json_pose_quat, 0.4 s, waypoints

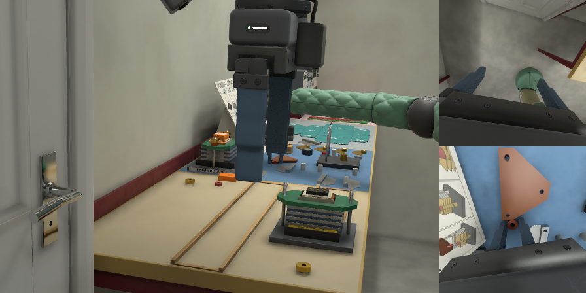R 829 -901 13, 0 0 -100, -99 -13 0, 26. L 605 468 322, 0 0 -100, 0 -100 0, 110. Base. Camera 513 951 422, 26 -95 -19, -96 -28 4
{"right": {"position": [0.829, -0.901, 0.013], "rotation": [0.000, -0.750, 0.661, 0.003], "gripper": 0.026}, "left": {"position": [0.605, 0.468, 0.322], "rotation": [0.000, -1.000, 0.000, 0.001], "gripper": 0.110}, "base": [0.000, 0.000, 0.000]}

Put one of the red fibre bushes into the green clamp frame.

{"right": {"position": [0.830, -0.901, 0.020], "gripper": 0.000}, "left": {"position": [0.605, 0.468, 0.321]}}
